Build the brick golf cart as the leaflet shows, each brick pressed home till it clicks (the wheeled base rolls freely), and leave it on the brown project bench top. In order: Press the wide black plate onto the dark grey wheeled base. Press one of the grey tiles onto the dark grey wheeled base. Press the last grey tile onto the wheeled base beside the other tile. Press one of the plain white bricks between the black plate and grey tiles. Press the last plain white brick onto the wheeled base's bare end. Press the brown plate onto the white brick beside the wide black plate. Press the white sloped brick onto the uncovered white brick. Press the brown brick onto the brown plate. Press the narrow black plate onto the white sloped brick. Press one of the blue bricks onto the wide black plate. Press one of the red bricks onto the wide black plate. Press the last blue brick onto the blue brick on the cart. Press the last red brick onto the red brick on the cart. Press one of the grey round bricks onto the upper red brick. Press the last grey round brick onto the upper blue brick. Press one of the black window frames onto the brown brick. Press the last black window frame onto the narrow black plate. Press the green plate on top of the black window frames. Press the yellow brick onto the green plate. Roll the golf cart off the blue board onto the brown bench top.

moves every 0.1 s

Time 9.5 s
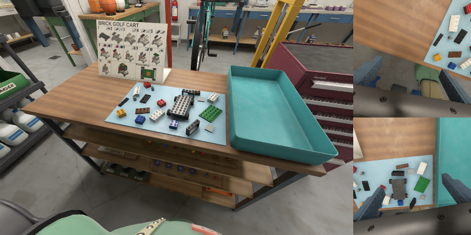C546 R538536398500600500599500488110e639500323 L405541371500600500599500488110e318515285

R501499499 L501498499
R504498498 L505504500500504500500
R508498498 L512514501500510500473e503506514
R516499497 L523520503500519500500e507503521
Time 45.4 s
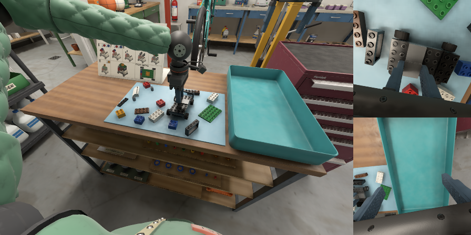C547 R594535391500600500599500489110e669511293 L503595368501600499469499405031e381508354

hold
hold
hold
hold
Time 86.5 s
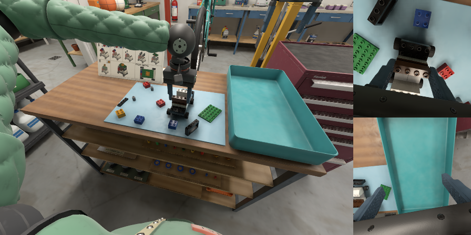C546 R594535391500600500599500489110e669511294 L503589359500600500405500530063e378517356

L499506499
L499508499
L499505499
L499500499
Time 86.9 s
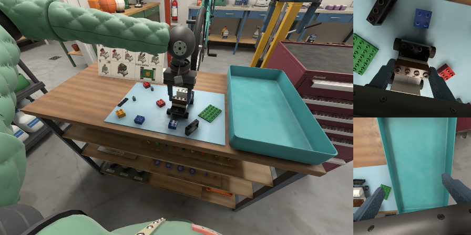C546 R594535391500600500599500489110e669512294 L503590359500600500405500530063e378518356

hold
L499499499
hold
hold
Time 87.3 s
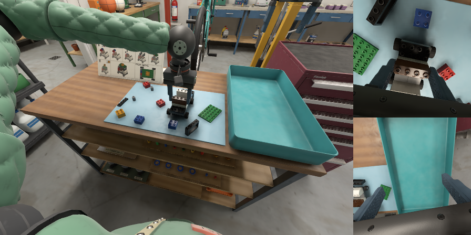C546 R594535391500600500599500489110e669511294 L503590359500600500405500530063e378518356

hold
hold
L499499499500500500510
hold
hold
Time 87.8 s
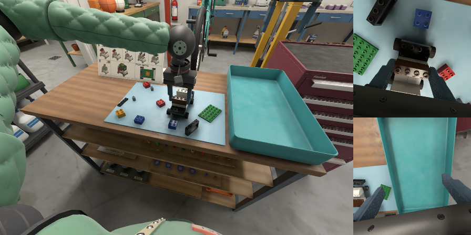C546 R594535391500600500599500489110e669511294 L502590359500600500405500530066e378518356

hold
hold
L499491499e502497500
L499479499e501491498
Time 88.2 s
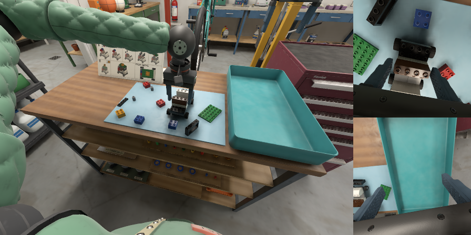C547 R594535391500600500599500488110e669511294 L502589359500600500405500530073e378517356

L493476501500496500500e495492495
L483484503500490500510e486497491
L468491507500481500500e472502484
L454493510500472500500e460504476
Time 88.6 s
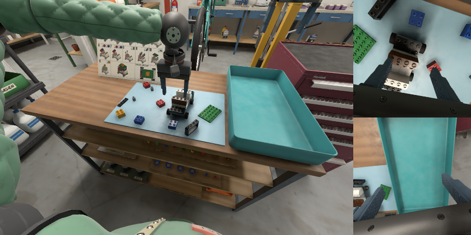C546 R594536391500600500599500489110e669512294 L495582361500600500401500516076e370514351

L445493512500467500500e454506470
L442495513500465500500e454508467
L444500513500465500500e459511468
L445509513500466501500e461517470
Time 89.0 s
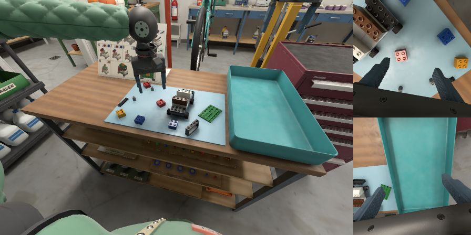C546 R594535391500600500599500489110e669512294 L473581367501600500406500466083e350516336

L444515513500465501500e462520469
L444518512500466500500e465521468
L445519512501466500500e469522469
L447520512501468501500e474521472
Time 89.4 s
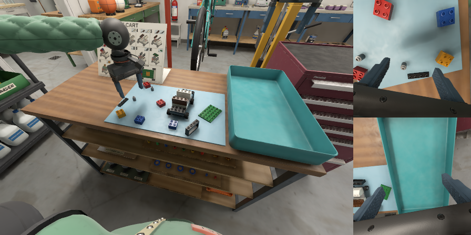C546 R594536391500600500599500488110e669512294 L448589373501600500436500423083e333525320

L458521509500474501500e482518480
L471522506500482501500e488516488
L486518503500490501500e495510497
L495512501e501504503
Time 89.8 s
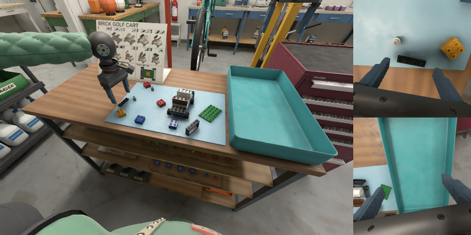C546 R594535391500600500599500488110e670512294 L435598376500600500460500408083e327532312

L500505500
hold
hold
hold
hold
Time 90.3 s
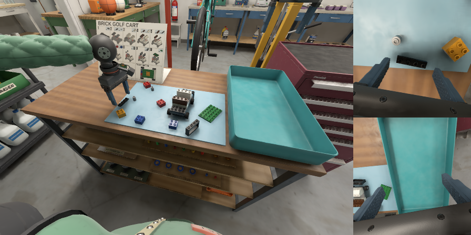C546 R594535391500600500599500489110e669512294 L435599376500600500461500408083e326532313

hold
L501499499
L502499499
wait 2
L500500499
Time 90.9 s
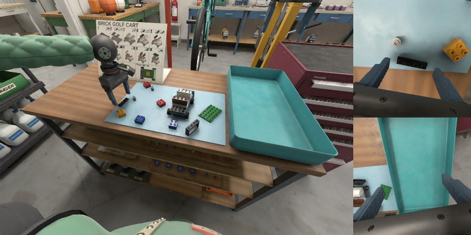C546 R594535391500600500599500488110e669512294 L435600376500600500461500408083e327532313

L500506499
L500513499
L500512499
L500507499500500500460
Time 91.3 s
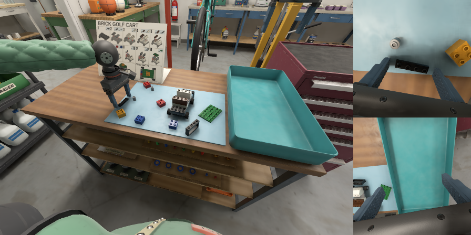C546 R594535391500600500599500489110e669512294 L435604376500600500461499408083e327534314

L501502499500500500460
L501500499501500500460
L500498499501500500460
L500499498500500500490
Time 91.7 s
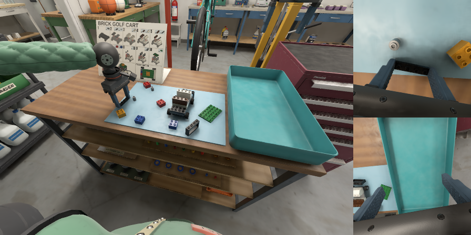C546 R594535391500600500599500489110e669512294 L435605376499600500461500408063e327534314

L500499499500500500490
L500498499500500500490
L500493499
L502486499500499500500
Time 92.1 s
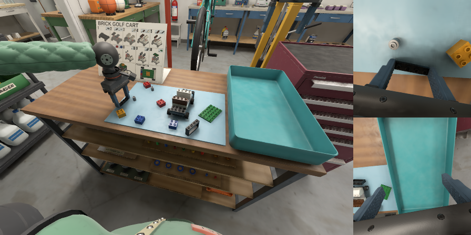C546 R594535391500600500599500488110e669512294 L435604376500600500461500408063e327534313

L510479499500493500500
L520475499500487500500e514485517
L535475499500478500500e523477527
L546477498500471500500e532474535
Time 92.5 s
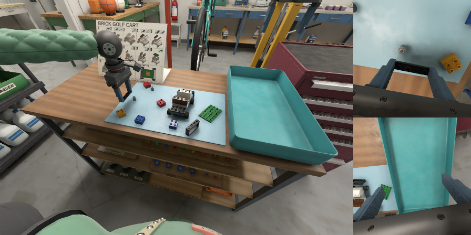C546 R594535391500600500599500489110e670512294 L443595376500600500479500402063e332528319

L552479498500467500500e538474539
L552480498500467500500e539476537
L552481498500467500500e543475536
L550482498500467499500e543476532
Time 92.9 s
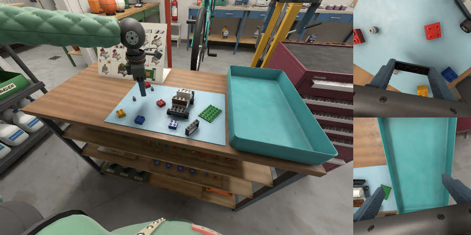C546 R594536391500600500599500488110e669512294 L465587375499600500528500404063e348516333

L550483498500467499500e544477530
L550485497500467500500e546479529
L551492498500466500500e549480528
L549498498501467499500e548483525
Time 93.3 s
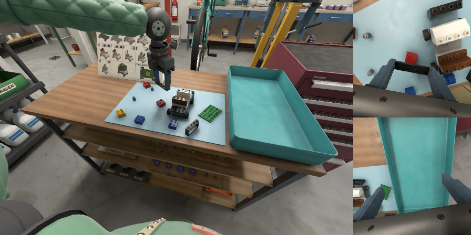C546 R594536391500600500599500488110e669512294 L487582375499600499570500429063e367505344

L547502498501468499500e547486523
L544503498500470499500e547488521
L533503499500478499500e537493516
L521503499500486500500e525499512
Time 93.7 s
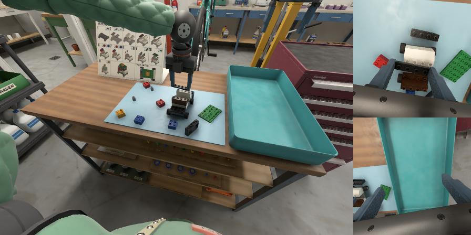C546 R594536391500600500599500488110e669512294 L505583374500600500593500463063e384498351

L508504499500493500500
L501505499
L498503499
hold
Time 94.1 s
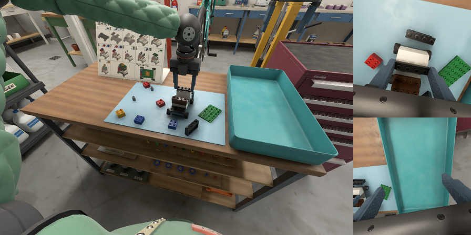C547 R594535391500600500599500489110e669511294 L508586374500600499595500469063e387499353

hold
hold
hold
hold
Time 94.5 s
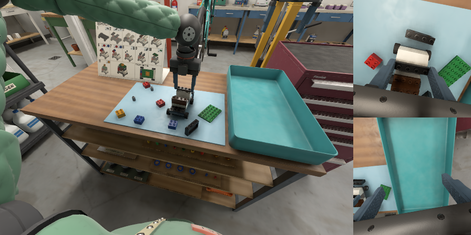C546 R594535391500600500599500488110e669511294 L508586374500600499595500469063e387499353

L497499499
hold
hold
hold
L500499499501499500500
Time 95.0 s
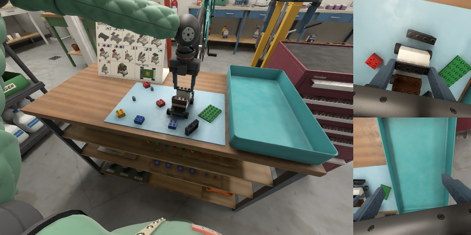C546 R594535391500600500599500489110e669511294 L507586374500600499595500469063e387499353

L500500500
L499502499500499499500
L498505499
L498507499
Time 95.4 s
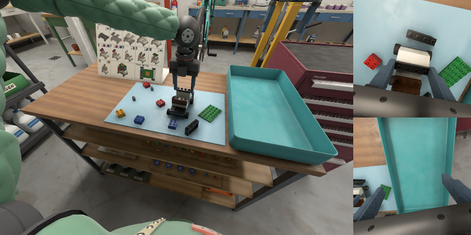C546 R594535391500600500599500488110e669511294 L507587374500600500595500470063e386499353

L499508499
L499504500
L499500500
L499499499
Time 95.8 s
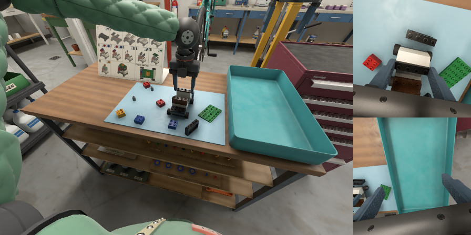C546 R594536391500600500599500488110e669512294 L507587375501600500596499470063e387500354

hold
hold
hold
hold
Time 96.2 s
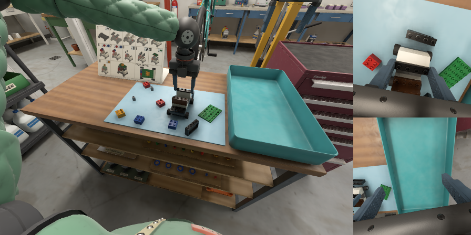C546 R594535391500600500599500489110e669511294 L507587374501600500596499470063e386500353

L499499499500500501500
hold
L499499499500500500510
hold
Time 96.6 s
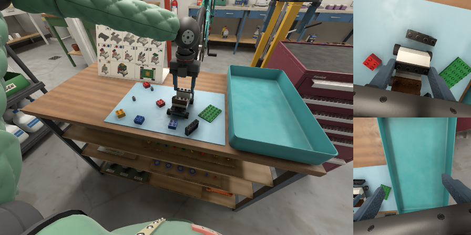C546 R594535391500600500599500489110e669511294 L507587374500600500596500470063e387500353

hold
hold
L499496499
L499489499
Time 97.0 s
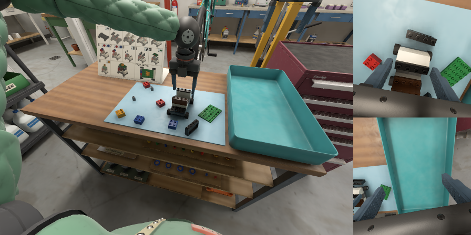C547 R594535391500600500599500489110e669511294 L507587374500600500596500470073e387500353

L498484497e502494498
L495485489
L492488479500499500478
L489491466500498500500
